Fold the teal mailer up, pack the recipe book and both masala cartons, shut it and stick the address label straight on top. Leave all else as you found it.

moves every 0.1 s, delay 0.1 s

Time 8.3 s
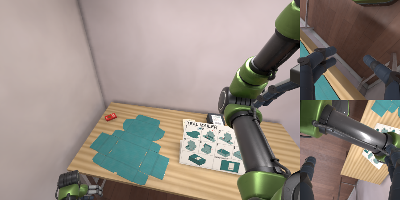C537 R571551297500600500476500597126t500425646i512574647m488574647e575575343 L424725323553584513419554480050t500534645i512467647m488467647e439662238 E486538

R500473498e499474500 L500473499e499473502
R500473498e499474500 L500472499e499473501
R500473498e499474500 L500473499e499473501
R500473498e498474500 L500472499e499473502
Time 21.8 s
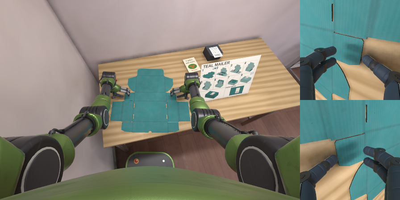C564 R549734373446584501416446501047t500468645i512533647m488533647e558641294 L453734375554584499416554501047t500531645i512467647m488467647e442640297 E500564

hold
Rt500494501 Lt500507502
R496501499 L505502498
R489499499t500493501 L511501498t500508501
R485499499 L515500498
R485499498 L515501498
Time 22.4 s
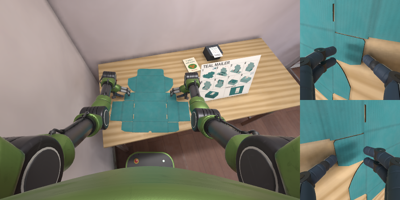C564 R548733374446584501416446501049t500466645i512533647m488533647e558641295 L454733375554584500416554501049t500533646i512467647m488467647e442640297 E500564

R489498498 L511499498
R493494498t500498501 L508495497
R494489498t500501501 L506489497t500501501
R494482498t500503501 L506483498t500498500
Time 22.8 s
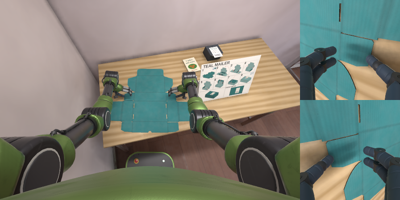C564 R544732373446584501416446501056t500460646i512533647m488533647e557642293 L457732375553585499415553501056t500540646i512467647m488467647e444641296 E500564

R492477499t500506500 L508477498t500495500
R488474498t500509500 L511474498t500492500
R484474498t500511499 L516474497t500490499
R480475498500500502500t500513499 L520475498500501497500t500487499
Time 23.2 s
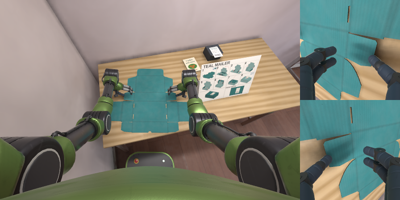C564 R543726373446584501416446501059t500457647i512533647m488533647e556644289 L459726374553585500415553501060t500544646i512467647m488467647e444643291 E500564

R475478498500500504500t500515498 L525478498500501496500t500485499
R469482498500500507500t500515498 L530482498500500493500t500484499
R464488498499500509500t500515498 L536488498499500491500t500483498
R461495499499500510500t500510499 L540496498499500490500t500486499
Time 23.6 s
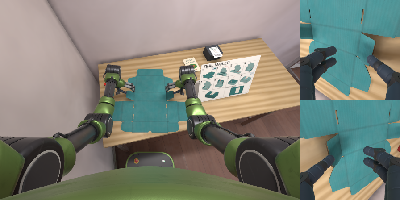C564 R537717374446584502416446501050t500466645i512533647m488533647e554645288 L464717375554584500416554501054t500538645i512467647m488467647e446644290 E500564

R462502499499500510500t500502501 L540503498499501489500t500495500
R462507499500500510500t500496502 L539508498500500490500t500503502
R464513498500500510500t500493503 L536513497500500490500t500508502
R468520498500500509500t500490503 L532521497500500491500t500510502
